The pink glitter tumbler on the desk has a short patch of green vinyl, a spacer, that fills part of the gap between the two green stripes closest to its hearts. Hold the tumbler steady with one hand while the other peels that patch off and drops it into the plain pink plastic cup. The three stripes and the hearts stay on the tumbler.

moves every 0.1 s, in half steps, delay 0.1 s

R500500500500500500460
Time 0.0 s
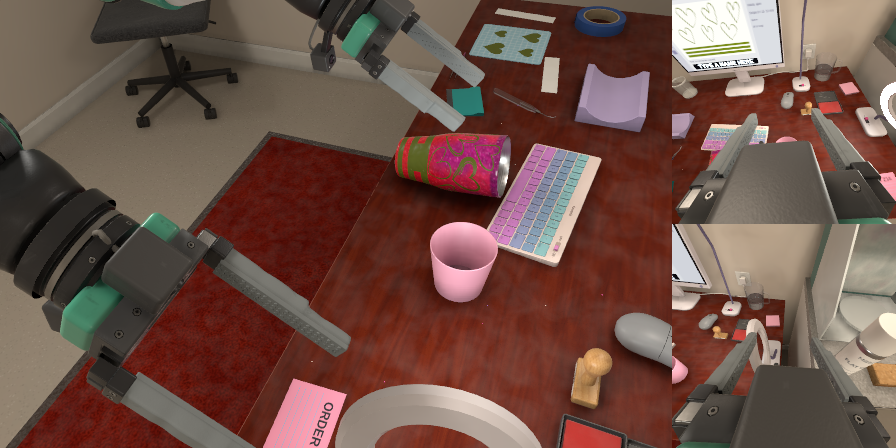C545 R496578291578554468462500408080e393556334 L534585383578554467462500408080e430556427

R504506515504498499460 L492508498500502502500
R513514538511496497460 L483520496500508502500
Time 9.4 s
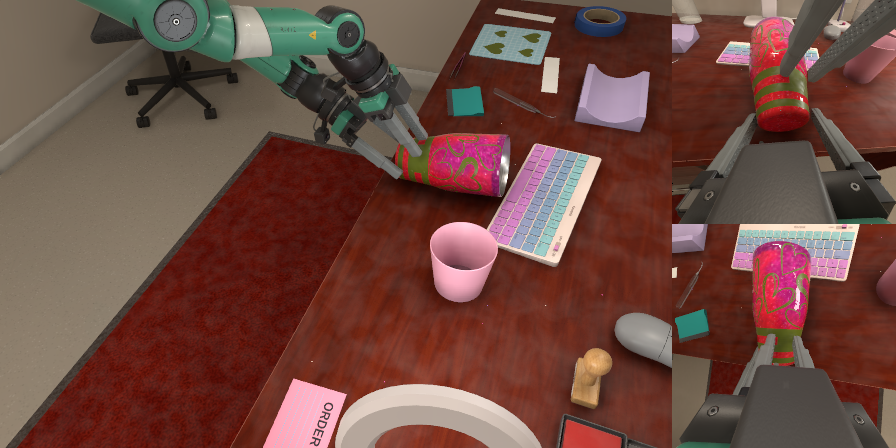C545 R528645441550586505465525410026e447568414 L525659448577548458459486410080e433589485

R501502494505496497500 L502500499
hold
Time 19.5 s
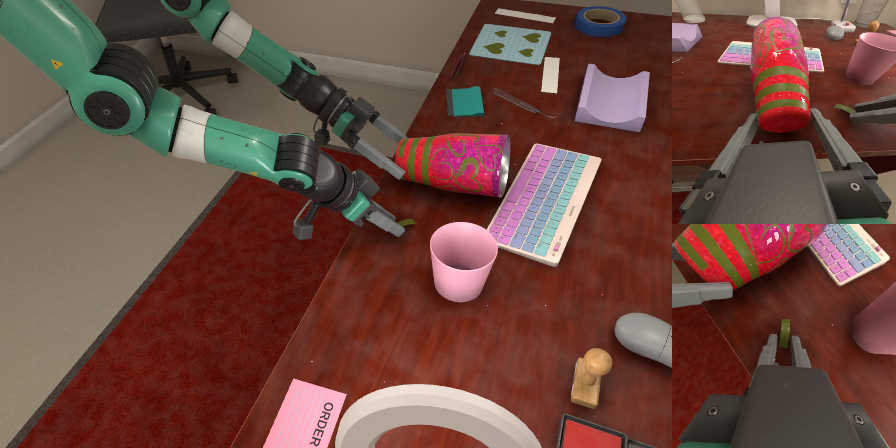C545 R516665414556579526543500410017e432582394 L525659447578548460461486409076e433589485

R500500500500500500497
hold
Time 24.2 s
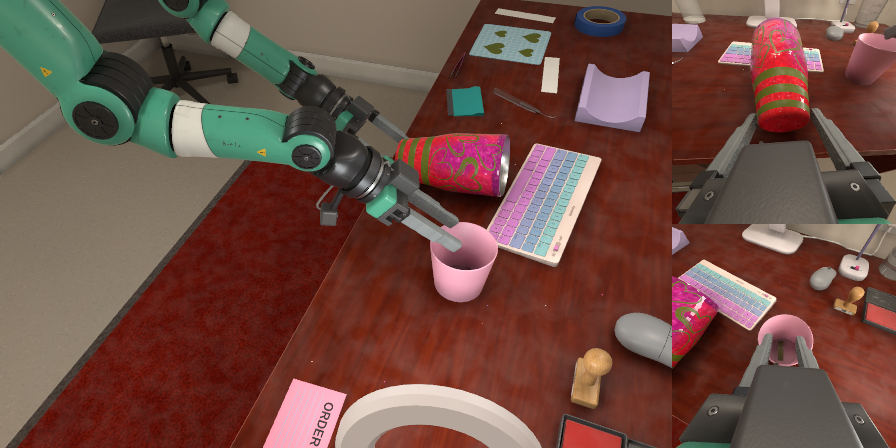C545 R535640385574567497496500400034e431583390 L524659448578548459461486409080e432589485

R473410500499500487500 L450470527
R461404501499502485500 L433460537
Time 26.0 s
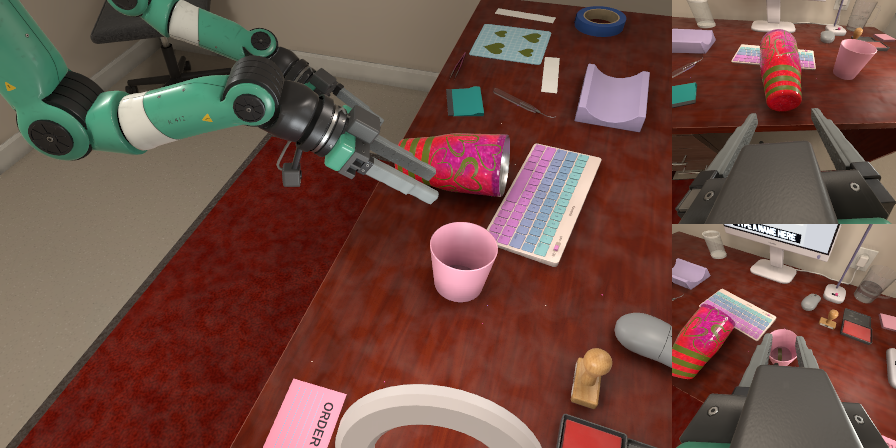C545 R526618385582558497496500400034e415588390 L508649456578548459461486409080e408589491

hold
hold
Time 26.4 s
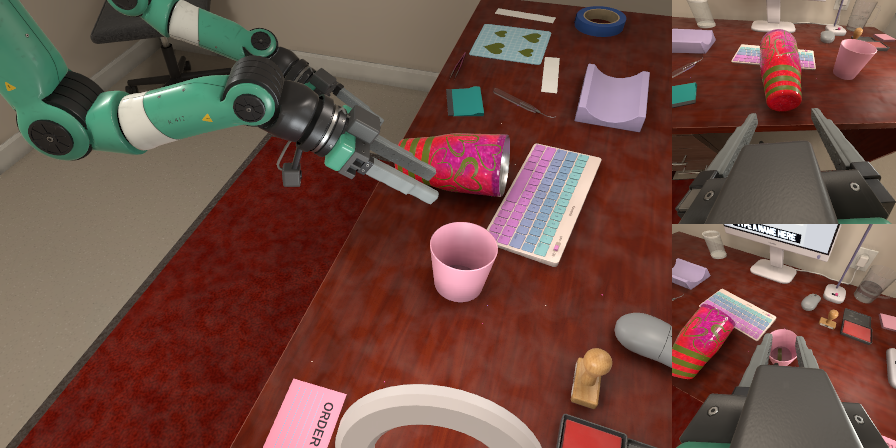C545 R526618385582558497496500400034e415588390 L508649456578548459461486409080e408589491

hold
hold
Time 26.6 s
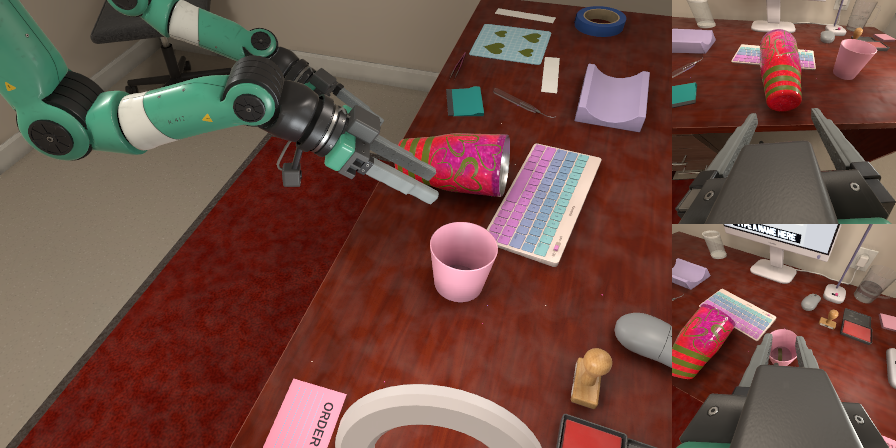C545 R526618385582558497496500400034e415588390 L508649456578548459461486409080e408589491

hold
hold
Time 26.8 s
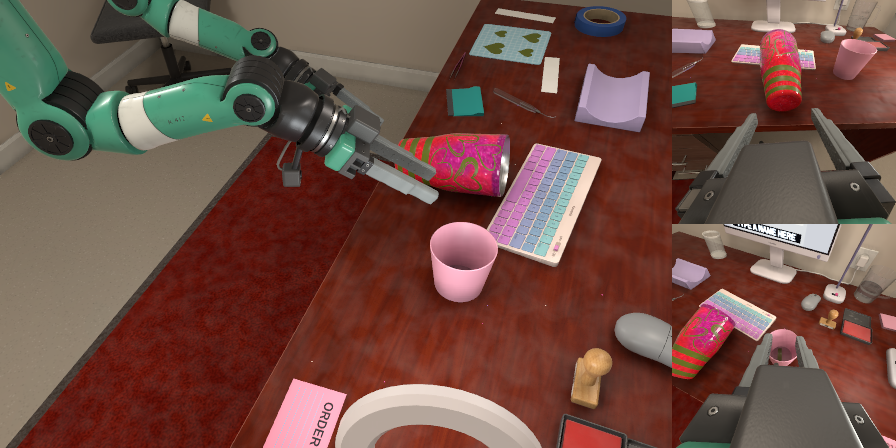C545 R526618385582558497496500400034e415588390 L508649456578548459461486409080e408589491

hold
hold
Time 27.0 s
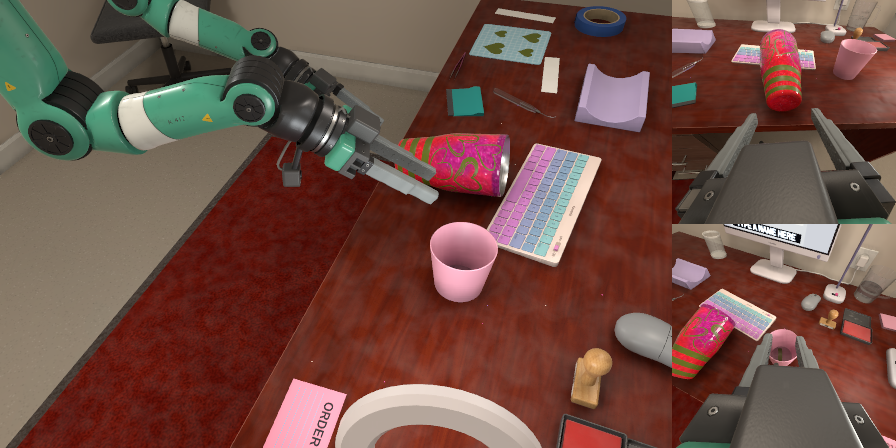C545 R526618385582558497496500400034e415588390 L508649456578548459461486409080e408589491

hold
hold
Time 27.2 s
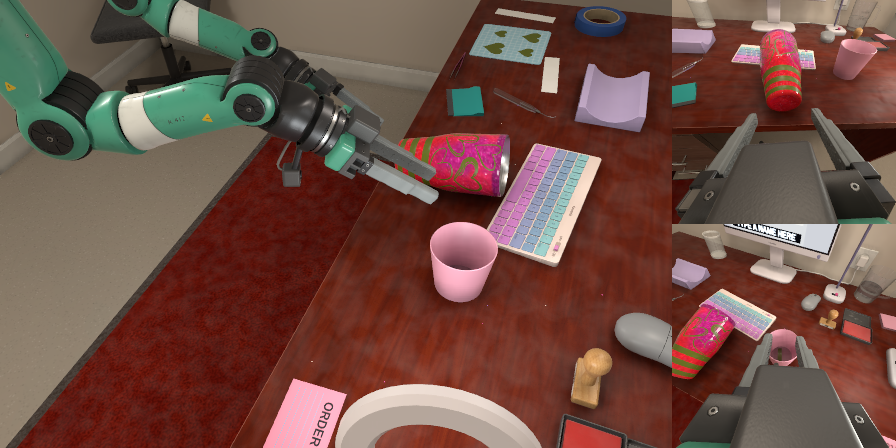C545 R526618385582558497496500400034e415588390 L508649456578548459461486409080e408589491

hold
hold
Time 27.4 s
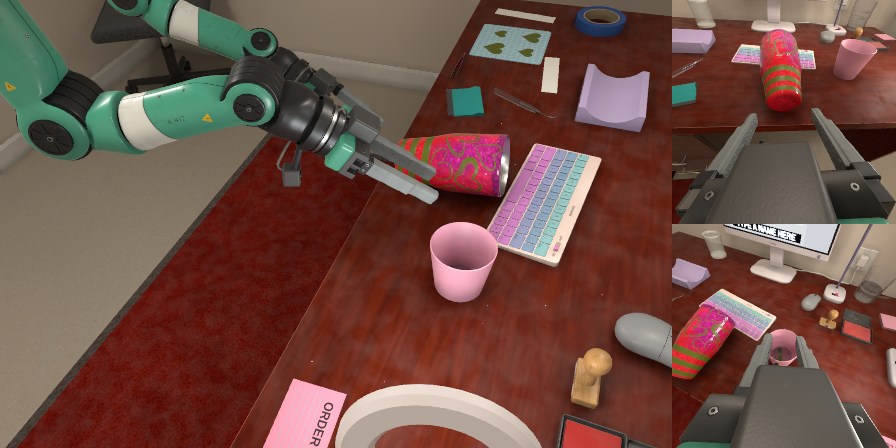C545 R526618385582558497496500400034e415588390 L508649456578548459461486409080e408589491

hold
hold
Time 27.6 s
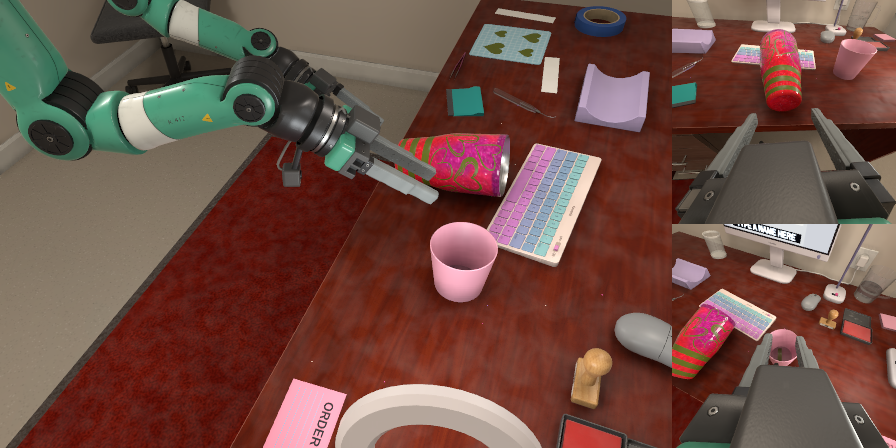C545 R526618385582558497496500400034e415588390 L508649456578548459461486409080e408589491

hold
hold
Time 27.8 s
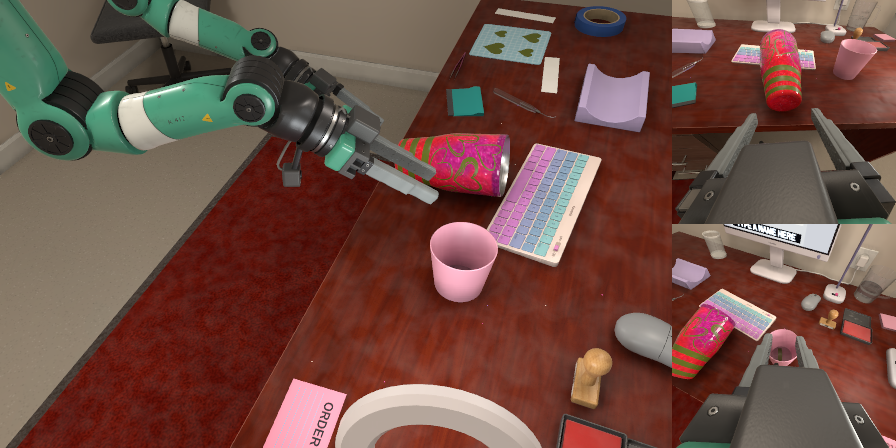C545 R526618385582558497496500400034e415588390 L508649456578548459461486409080e408589491

hold
hold
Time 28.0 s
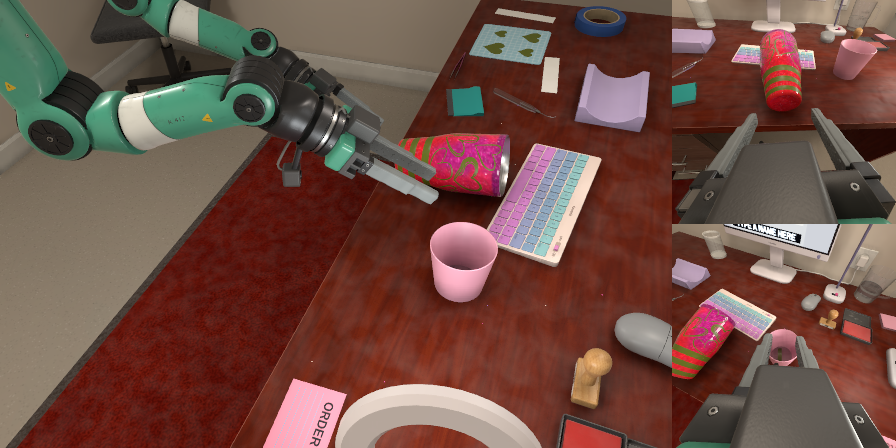C545 R526618385582558497496500400034e415588390 L508649456578548459461486409080e408589491

hold
hold
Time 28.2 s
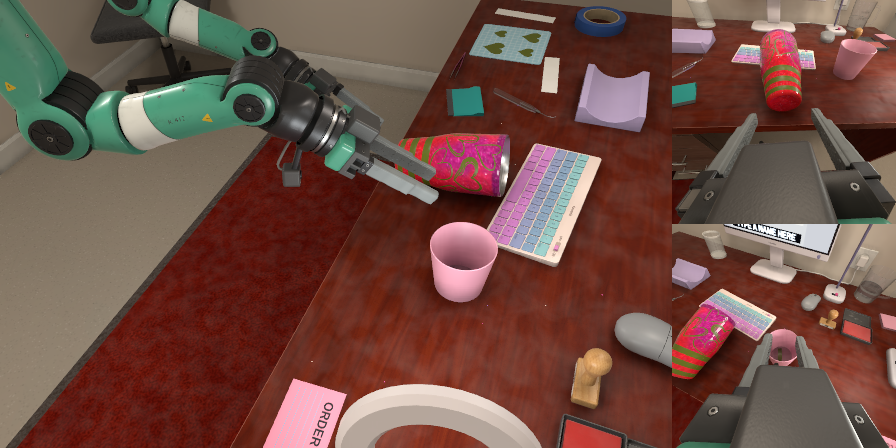C545 R526618385582558497496500400034e415588390 L508649456578548459461486409080e408589491

hold
hold
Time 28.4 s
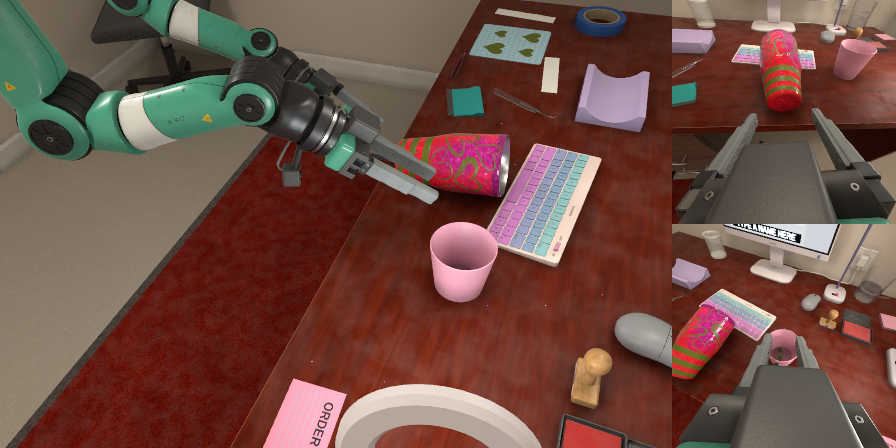C545 R526618385582558497496500400034e415588390 L508649456578548459461486409080e408589491

hold
hold
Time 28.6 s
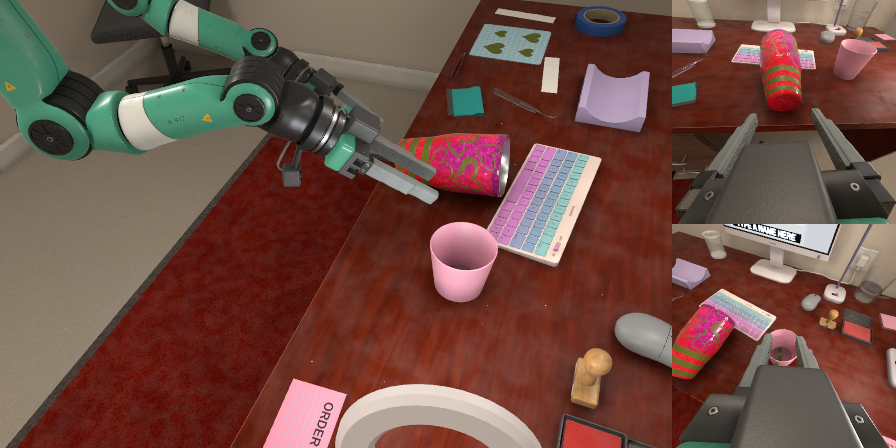C545 R526618385582558497496500400034e415588390 L508649456578548459461486409080e408589491

hold
hold
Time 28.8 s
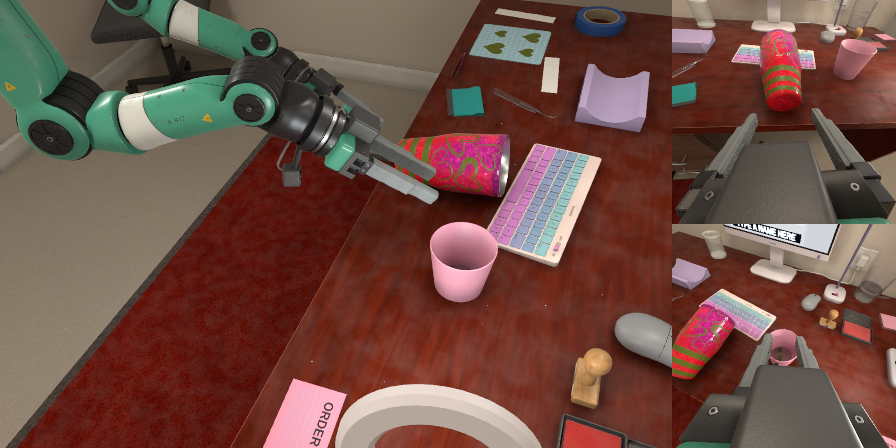C545 R526618385582558497496500400034e415588390 L508649456578548459461486409080e408589491

hold
hold
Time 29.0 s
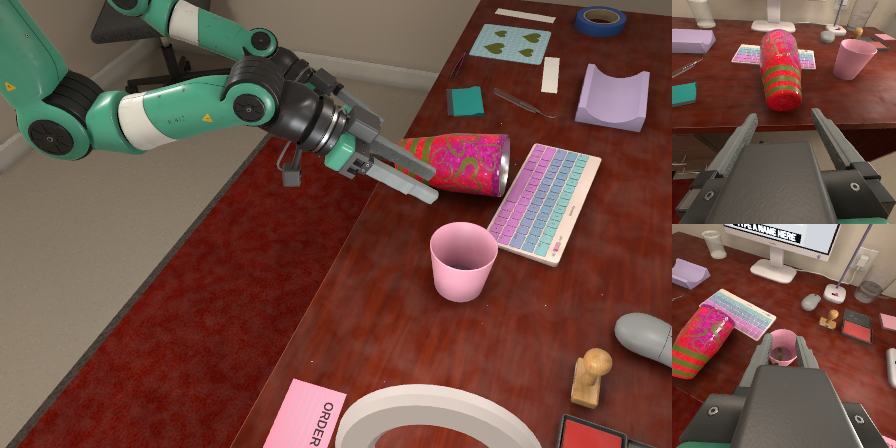C545 R526618385582558497496500400034e415588390 L508649456578548459461486409080e408589491

hold
hold
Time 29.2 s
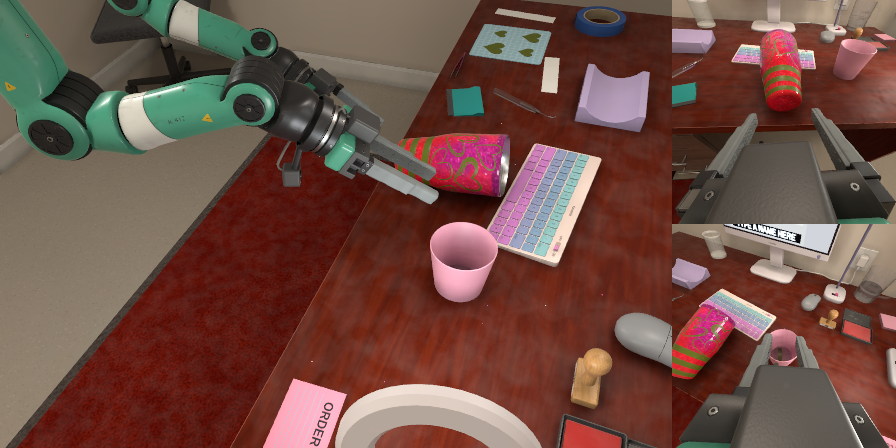C545 R526618385582558497496500400034e415588390 L508649456578548459461486409080e408589491

hold
hold
